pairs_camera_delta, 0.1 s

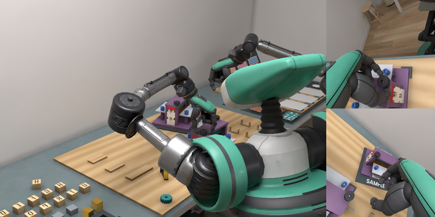R 220 -77 1619, -2 93 37, -80 -24 56, 20, tips 15 22 124, 15 71 125, 7 43 74, -10 40 66, -21 40 59. L 146 78 1493, -3 93 36, -100 -6 7, 19, tips 15 -23 124, 15 -70 125, 6 -43 69, -10 -41 60, -21 -39 55. Base. Camera 1566, 2 -93 -37

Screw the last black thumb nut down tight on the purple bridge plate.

R: position x=+1 y=+0 z=+0 grip=-1 thumb thumb_x=+0 thumb_y=+0 thumb_z=+0 index index_x=+0 index_y=+0 index_z=+0 middle middle_x=+0 middle_y=+0 middle_z=+0 little little_x=+0 little_y=+0 little_z=+0 | L: position x=+0 y=+0 z=+0 rotation rx=+1.2 ry=-27.5 rz=-10.8 grip=+1 thumb thumb_x=+0 thumb_y=+0 thumb_z=+0 index index_x=+0 index_y=-1 index_z=+0 middle middle_x=+0 middle_y=+0 middle_z=+2 ring ring_x=+0 ring_y=+1 ring_z=+4 little little_x=+0 little_y=-1 little_z=+3 | base forward=+0 left=+0 turn_left=+0.0
